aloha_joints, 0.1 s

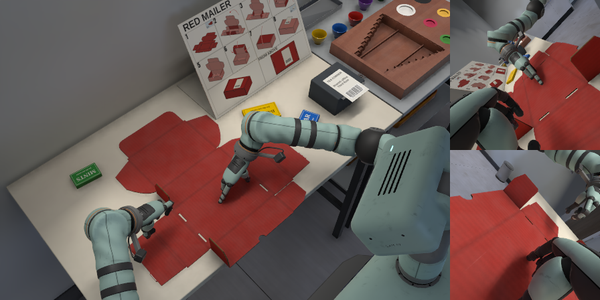R joints 56 31 -38 82 104 -89 -19, 524 -53 11, 1 1 -100, 3 100 1, 61, tips 12 -12 103, 12 86 105, 5 37 61. L joints 52 44 -24 83 119 -91 -27, 555 164 72, 5 -17 -98, -14 97 -18, 25, tips 13 -13 91, 13 -65 91, 5 -37 62. Torso joints 212. Base. Camera 33 432 1116, 44 -41 -80, -69 -72 -1
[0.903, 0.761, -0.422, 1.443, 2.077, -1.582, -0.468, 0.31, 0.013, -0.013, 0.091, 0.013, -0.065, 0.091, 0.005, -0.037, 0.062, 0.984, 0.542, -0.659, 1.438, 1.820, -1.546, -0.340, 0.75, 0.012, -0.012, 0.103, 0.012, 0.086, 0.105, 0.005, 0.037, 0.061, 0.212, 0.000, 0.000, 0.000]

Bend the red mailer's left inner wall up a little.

[0.827, 0.797, -0.391, 1.414, 2.144, -1.624, -0.578, 0.31, 0.014, -0.013, 0.091, 0.013, -0.066, 0.092, 0.005, -0.036, 0.063, 0.979, 0.533, -0.665, 1.420, 1.810, -1.542, -0.353, 0.56, 0.012, -0.008, 0.104, 0.013, 0.086, 0.104, 0.005, 0.037, 0.060, 0.211, 0.000, 0.000, 0.000]
